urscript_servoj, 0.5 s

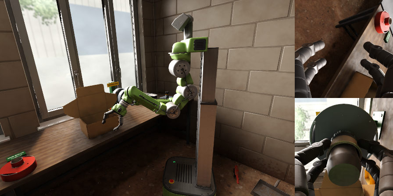R joints -29 -6 8 95 75 72 61, 583 -165 200, 86 -52 -2, -2 1 -100, 45, tips 20 -29 146, 18 31 146, -18 32 147, -18 -31 146. L joints 22 -22 51 98 134 105 -44, 497 428 212, 49 44 -75, 80 11 59, 68, tips 18 42 146, 18 -42 147, -18 -42 147, -18 41 146. Torso joints 670. Base. Camera 16 1222 654, 26 -92 -29, -97 -25 -5
servoj([-0.5120, -0.1125, 0.1428, 1.6665, 1.3169, 1.2486, 1.0687]) # right
rq_move(165) # right
set_thumb([0.020, -0.029, 0.146]) # right
set_index([0.018, 0.031, 0.146]) # right
set_middle([-0.018, 0.032, 0.147]) # right
set_ring([-0.018, -0.031, 0.146]) # right
servoj([0.3868, -0.3815, 0.8816, 1.7055, 2.3414, 1.8365, -0.7729]) # left
rq_move(118) # left
set_thumb([0.018, 0.042, 0.146]) # left
set_index([0.018, -0.042, 0.147]) # left
set_middle([-0.018, -0.042, 0.147]) # left
set_ring([-0.018, 0.041, 0.146]) # left
set_torso([0.670])
set_base([0.000, 0.000, 0.0000])

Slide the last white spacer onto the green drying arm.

servoj([-0.5105, -0.1102, 0.1441, 1.6657, 1.3183, 1.2513, 1.0653]) # right
rq_move(133) # right
set_thumb([0.019, -0.038, 0.147]) # right
set_index([0.018, 0.038, 0.146]) # right
set_middle([-0.018, 0.039, 0.146]) # right
set_ring([-0.018, -0.039, 0.147]) # right
servoj([0.3874, -0.3826, 0.8819, 1.7068, 2.3419, 1.8367, -0.7734]) # left
set_thumb([0.018, 0.041, 0.146]) # left
set_index([0.018, -0.041, 0.147]) # left
